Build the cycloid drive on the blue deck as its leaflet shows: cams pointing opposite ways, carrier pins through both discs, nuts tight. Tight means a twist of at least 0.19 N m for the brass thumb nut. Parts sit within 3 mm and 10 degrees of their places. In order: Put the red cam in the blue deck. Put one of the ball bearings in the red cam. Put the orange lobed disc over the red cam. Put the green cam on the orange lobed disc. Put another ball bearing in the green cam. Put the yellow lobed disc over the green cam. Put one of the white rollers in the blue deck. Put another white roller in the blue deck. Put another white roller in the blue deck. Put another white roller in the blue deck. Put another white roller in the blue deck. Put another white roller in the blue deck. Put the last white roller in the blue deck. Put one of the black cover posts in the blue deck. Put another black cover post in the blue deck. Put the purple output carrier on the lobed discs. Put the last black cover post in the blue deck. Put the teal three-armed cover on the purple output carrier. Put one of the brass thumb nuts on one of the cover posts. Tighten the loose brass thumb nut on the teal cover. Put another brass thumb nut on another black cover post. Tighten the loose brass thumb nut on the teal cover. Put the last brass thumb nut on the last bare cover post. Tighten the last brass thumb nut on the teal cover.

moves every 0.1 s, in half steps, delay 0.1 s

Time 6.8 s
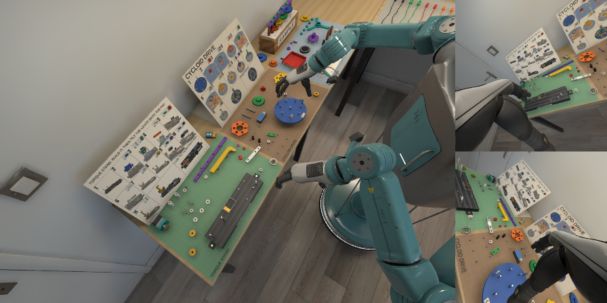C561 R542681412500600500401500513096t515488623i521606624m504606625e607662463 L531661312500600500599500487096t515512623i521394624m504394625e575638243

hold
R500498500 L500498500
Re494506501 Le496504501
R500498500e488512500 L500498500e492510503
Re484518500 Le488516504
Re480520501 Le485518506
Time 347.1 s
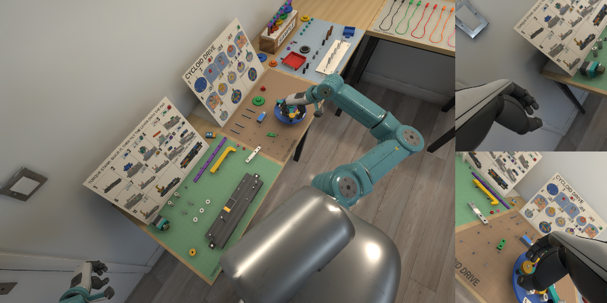C561 R542705405500600499414500551038t515520625i524573626m506573625e613674346 L376693255500600499563499423016t515469625i524437626m507437626e420647169

R500488500
hold
hold
hold
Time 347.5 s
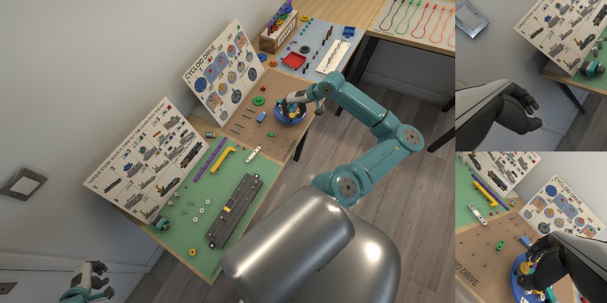C561 R542703405500600499414500551038t515520625i524573626m506573625e613674347 L376693255500600499563499423016t515469625i524437626m507437626e420647169

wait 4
R498488500
R493476495t500501500i500499500m500499500
R469474478500498498500
R442482460500496498500e485494522
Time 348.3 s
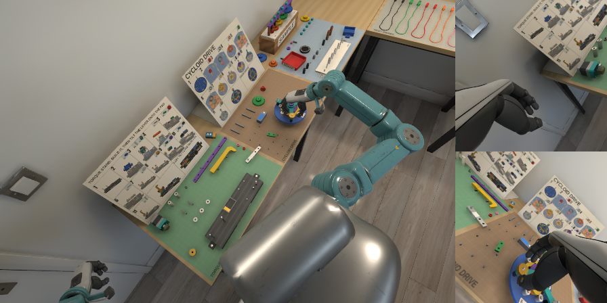C561 R541700404500600499414500551037t515520625i524572626m506573625e612672348 L376693255500600499563499423016t515469625i524437626m507437626e420647169

R420490449502494500500
R413496442500492500500
R408500436500492500500
R406500437500492500500e462474548
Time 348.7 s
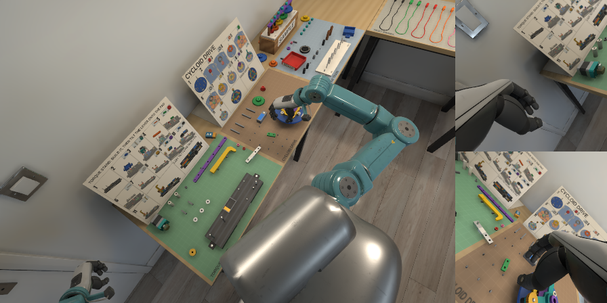C561 R524698393501600500412501547036t515521625i524572626m506572625e607668356 L376693255500600499563499423016t515469625i524437626m507437626e420647169

R406498437500492502500e455474551
R408500438500492502500e445466554
R408500438500492502500
R408500436498492500500
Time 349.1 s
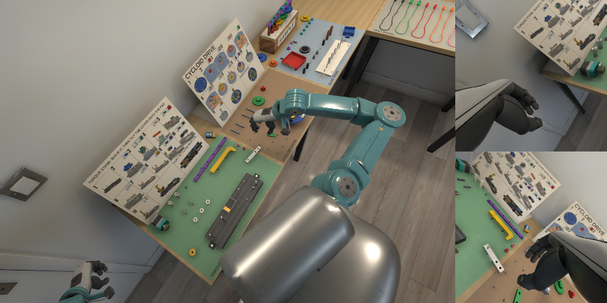C561 R504698380501600500409501542036t515521625i524572626m506572625e596661367 L376693255500600499563499423016t515469625i524437626m507437626e419647169

R406498437498492500500
R406500437500492502500e402454550
R408500436500492502500e397452539
R412500434500492502500e391452530
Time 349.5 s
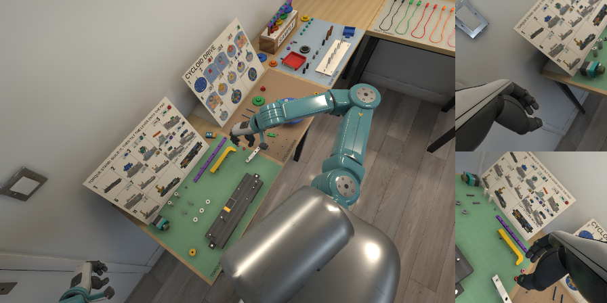C561 R485698367501600500407501537036t515521625i524572626m506572625e575651378 L376693255500600499563499423016t515469625i524437626m507437626e420647169

R417500427500492500500
R424500420500492500500
R437500410500490502500
R448500402500490502500e398474494
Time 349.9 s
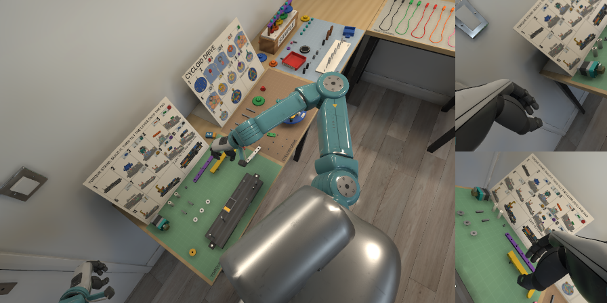C561 R467698351501600500405501531036t515521625i524572626m506572625e551644381 L376693255500600499563499423016t515469625i524437626m507437626e420647169

R457500399500492502500e399468484
R461500397500492500500
R463498394500492500500
R463500394498492500500
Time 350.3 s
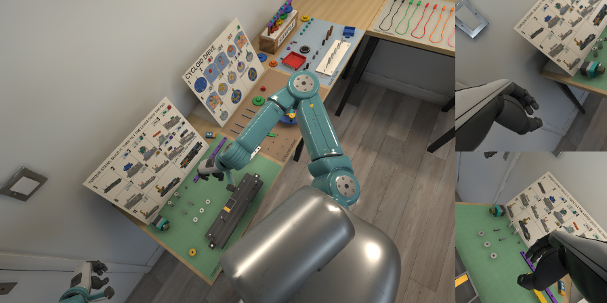C561 R458698329501600501403501525036t515521625i524572626m506572625e528638376 L376693255500600499563499423016t515469625i524437626m507437626e420647169

R463500394498492500500e398486450
R461500395500492500500e400480440
R463498394500492502500
R463500394500492502500
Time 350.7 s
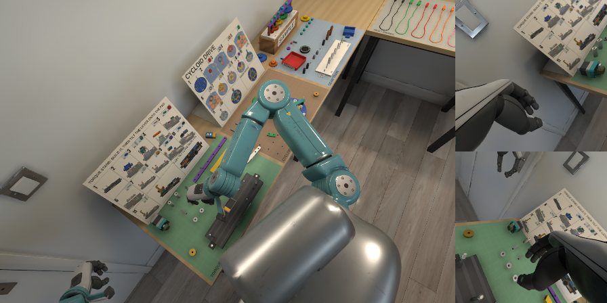C561 R450698307501600501402501519036t515521625i524572626m506572625e507635363 L376693255500600499563499423016t515469625i524437626m507437626e419647169

R463502398500492500500
R463506400500492500500e428502421
R469520410498492500500e439510424
R473536423498494502500e450518436
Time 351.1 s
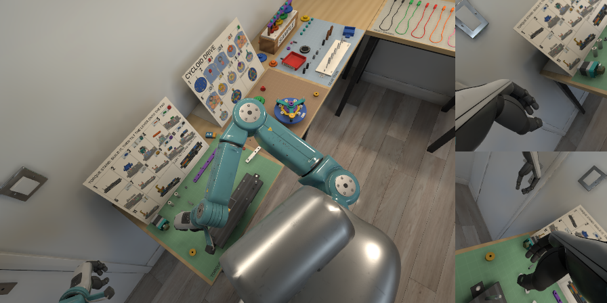C561 R442699286501600501401501514036t515521625i524572626m506572625e492636347 L376693255500600499563499423016t515469625i524437626m507437626e419647169

R483554454
R493562481
R499556496
R500538500
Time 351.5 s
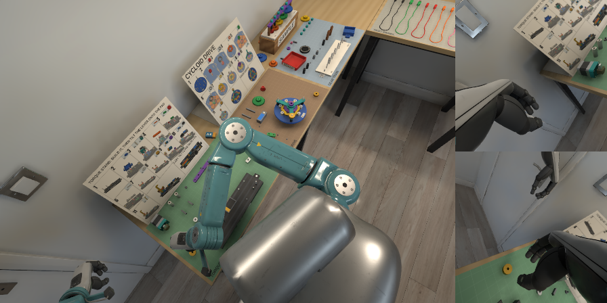C561 R439710277501600501401500512036t515521625i524572626m506572625e486643341 L376693255500600499563499423016t515469625i524437626m507437626e420647169

R500520500
hold
hold
hold
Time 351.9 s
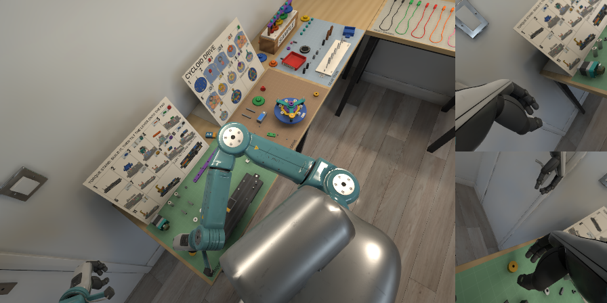C561 R439714277500600500401500512036t515521625i524572626m506572625e485645341 L376693255500600499563499423016t515469625i524437626m507437626e420647169

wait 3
R497508496
R495518491500498500500
R494530487e491528491
R494536485500498500500e488548490
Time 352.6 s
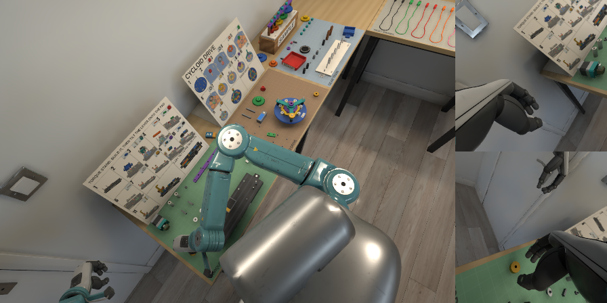C561 R438717276500600500401500511036t515521625i524572626m506572625e484648340 L376693255500600499563499423016t515469625i524437626m507437626e420647169

R494536489e493552497
R497530492e495544497
R500524498e500534500
R500520500e500530502
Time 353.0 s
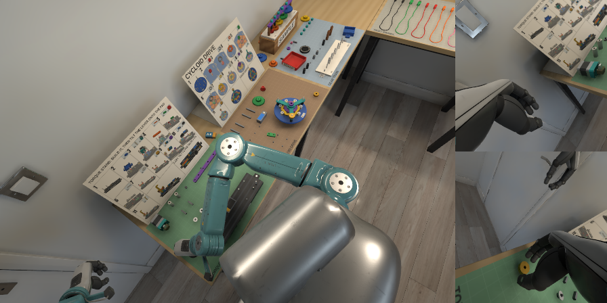C561 R438724274500600500401500511036t515521625i524572626m506572625e483657339 L376693255500600499563499423016t515469625i524437626m507437626e420647169

hold
hold
R500500500
Rt500504500i500497500m500497500
Rt500506500i500494500m500495500
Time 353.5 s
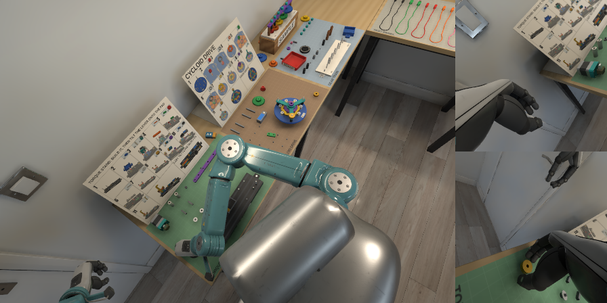C561 R437725274500600500401500511036t515521625i524572626m506572625e483659340 L376693255500600499563499423016t515469625i524437626m507437626e420647169

Rt500506500m500495500
Rt500506500i500494500m500495500
Rt500506500i500494500m500495500
Rt500506500i500494500m500495500
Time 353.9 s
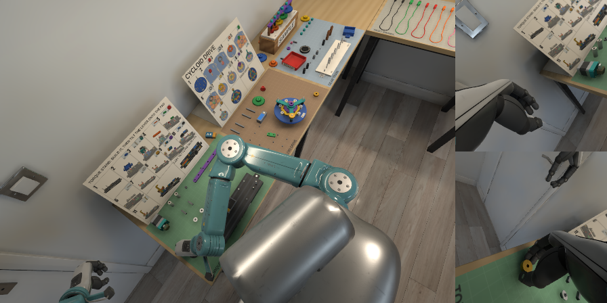C561 R438725274500600500401500511022t515528625i524565626m506566626e483659340 L376693255500600499563499423016t515469625i524437626m507437626e420647169

Rt500501500i500499500m500495500
Rt500501499m500494500
Rt501507498i500496499m500498499
Rt501512497i499493498m500498498
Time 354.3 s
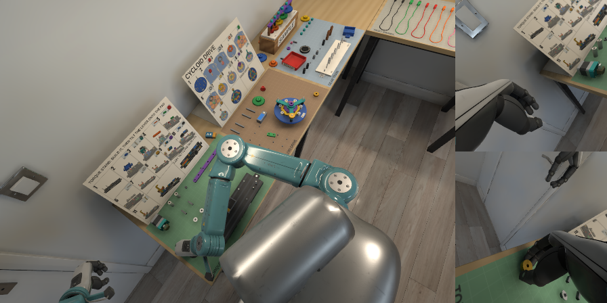C561 R437725274500600500401500511019t515528625i524563626m506561626e483659340 L376693255500600499563499423016t515469625i524437626m507437626e420647169

hold
Rm500497498
hold
hold
